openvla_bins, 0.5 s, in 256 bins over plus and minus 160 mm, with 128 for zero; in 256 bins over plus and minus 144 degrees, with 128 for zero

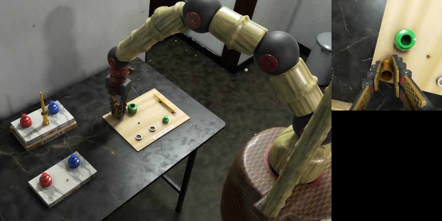R -198 4 1531, -11 69 71, 87 42 -27, 22. Base. Camera 1899, 11 -69 -71

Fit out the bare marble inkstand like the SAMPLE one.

126 103 73 128 126 126 28 128 128 128
